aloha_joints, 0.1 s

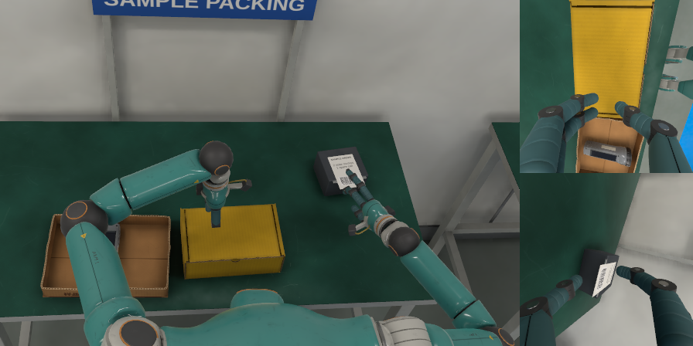R joints 14 59 -13 112 34 -32 12, 549 -320 896, 86 26 -43, 33 35 88, 74, tips 0 -43 146, 12 22 147, -12 73 147. L joints 83 38 -55 98 -102 100 -107, 469 55 957, 6 -4 -100, -100 -1 -6, 23, tips 0 21 145, 12 -19 146, -12 -19 146. Torso joints 473. Base. Camera -393 185 2250, 60 -16 -79, -11 -99 11
[1.440, 0.671, -0.966, 1.713, -1.776, 1.742, -1.861, 0.18, 0.000, 0.021, 0.145, 0.012, -0.019, 0.146, -0.012, -0.019, 0.146, 0.250, 1.022, -0.235, 1.961, 0.592, -0.554, 0.210, 0.58, 0.000, -0.043, 0.146, 0.012, 0.022, 0.147, -0.012, 0.073, 0.147, 0.473, 0.000, 0.000, 0.000]

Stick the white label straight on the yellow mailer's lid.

[1.470, 0.675, -0.989, 1.700, -1.756, 1.746, -1.857, 0.18, 0.000, 0.021, 0.145, 0.012, -0.020, 0.146, -0.012, -0.019, 0.146, 0.186, 0.879, -0.154, 1.953, 0.310, -0.512, 0.173, 0.54, 0.000, -0.038, 0.146, 0.012, 0.020, 0.147, -0.012, 0.073, 0.147, 0.471, 0.000, 0.000, 0.000]
